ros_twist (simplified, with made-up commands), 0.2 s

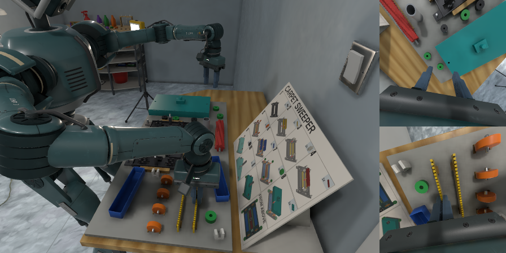R 522 -263 39, 0 1 -100, -100 0 0, 3. L 532 261 162, 0 0 -100, -71 71 0, 49. Base. Camera 553 -662 543, -10 83 -55, 99 12 0

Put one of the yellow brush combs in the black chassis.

right_twist: {linear: {x: -0.015, y: 0.023, z: 0.126}, angular: {x: 0.00, y: 0.00, z: 0.00}}
right_gripper: {position: 0.000}
left_twist: {linear: {x: 0.000, y: 0.000, z: 0.000}, angular: {x: 0.00, y: 0.00, z: 0.00}}
left_gripper: {position: 0.049}
cmd_vel: {linear: {x: 0.000, y: 0.000}, angular: {z: 0.00}}
